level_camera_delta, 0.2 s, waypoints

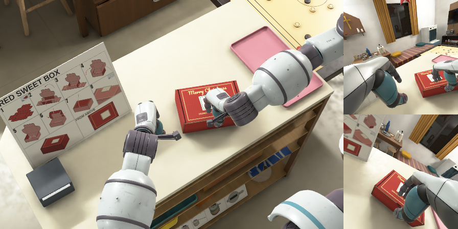R 164 1519 893, -1 100 1, -32 -1 95, 41, tips 21 28 153, 30 88 155, 6 89 154. L -30 1379 780, 28 92 27, 31 18 -93, 23, tips 21 -28 154, 22 -88 155, 9 -54 93. Base. Camera 1627, 1 86 51, 100 -1 0

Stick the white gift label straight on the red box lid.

R500471500500500500501t500500500i500500500m500500500 L500500500500500500501t500500500i500501500 B500500500
